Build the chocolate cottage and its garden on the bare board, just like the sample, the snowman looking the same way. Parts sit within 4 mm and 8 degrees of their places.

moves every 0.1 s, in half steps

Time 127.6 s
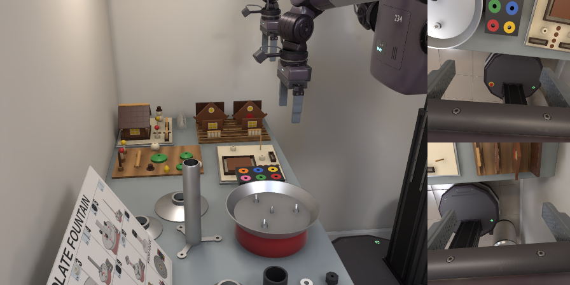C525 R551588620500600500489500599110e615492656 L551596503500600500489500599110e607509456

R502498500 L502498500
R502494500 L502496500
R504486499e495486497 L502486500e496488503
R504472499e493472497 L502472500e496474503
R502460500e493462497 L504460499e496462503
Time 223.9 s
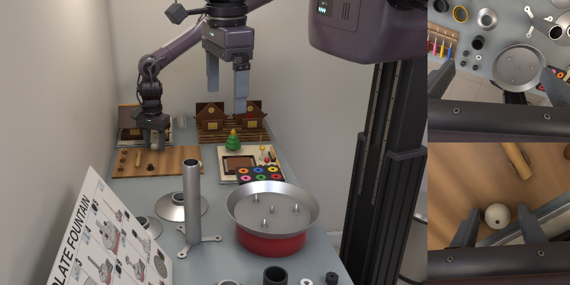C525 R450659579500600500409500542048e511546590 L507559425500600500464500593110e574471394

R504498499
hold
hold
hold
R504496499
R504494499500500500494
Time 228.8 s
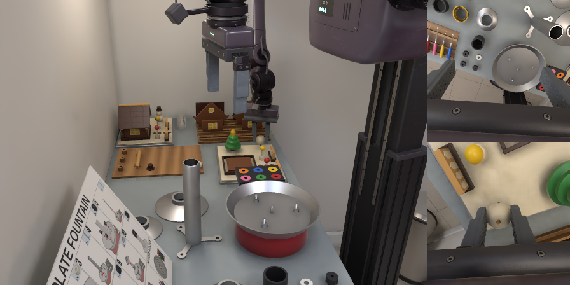C525 R542653576501600500403501525030e537519622 L507559425500600500464500593110e573471394

R504534499
R502526498
R502516498
R502506500
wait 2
R502500500500500500513
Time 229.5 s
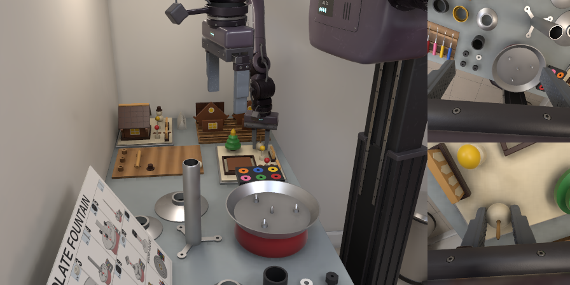C525 R542658576501600500403501525030e537525621 L508559425500600500464500593110e573471394

hold
hold
hold
hold
hold
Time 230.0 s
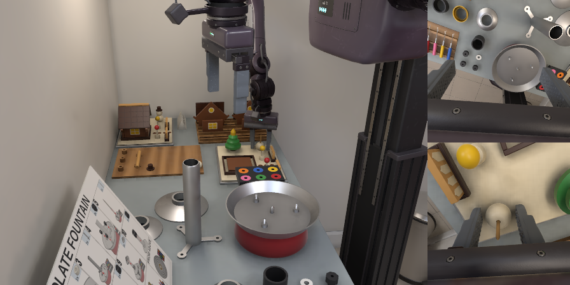C525 R542658576501600500403501525043e537525621 L507559425500600500464500593110e573471394

R502490500
R502476500
R500456498
R495434497500496500500
R474426485500474500497
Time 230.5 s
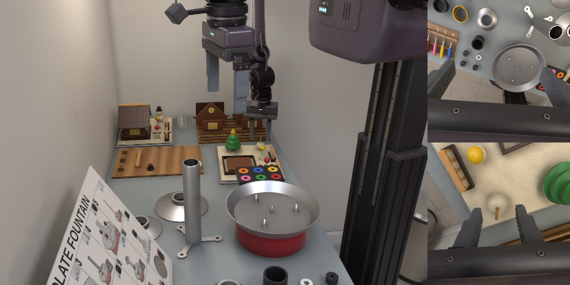C525 R541647576501600500402501521043e538517623 L508559425500600500464500593110e573471394

R444432467500438502500
R417448454500414502500
R397468446500404500500
R388486442500400500500
R388498442500400502500e454572467
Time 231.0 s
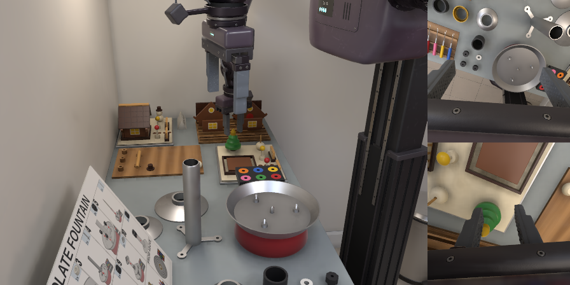C525 R515637562500600500420500440040e534520621 L507559425500600500464500593110e573471394

R392510443500402502500e444570455
R394520444500404502500
R412532451500426500500
R435540462500464500500
R459538478500490502500
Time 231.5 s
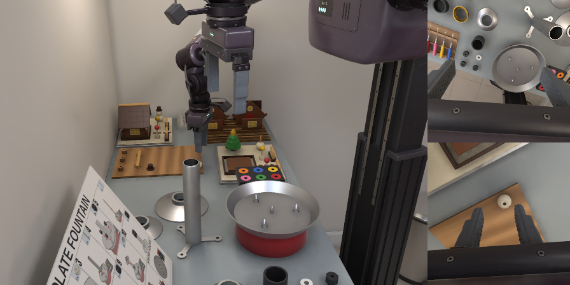C525 R491645549501600500470500405040e521537607 L507559425500600500464500593110e574471394

R481530490500498502500
R495518497
hold
R504500499
hold
hold
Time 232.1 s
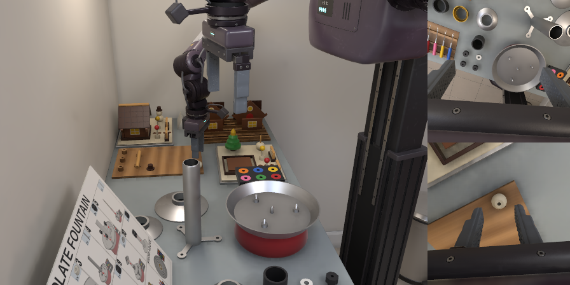C525 R489649548500600500471500404040e520540605 L508559425500600500464500593110e574471394

R502512500
R504528497
R504536497
R502536500
R502532500
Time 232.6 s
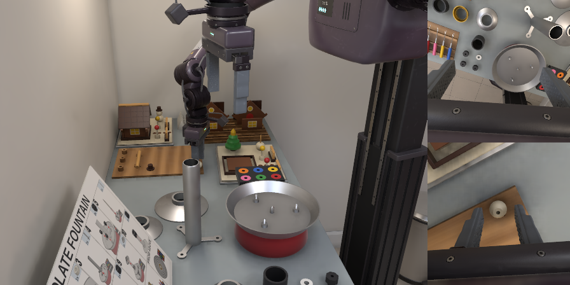C525 R489656548500600500471500404040e519544602 L508559425500600500464500593110e574471394

R502524500500500500479
hold
R502502500
hold
hold
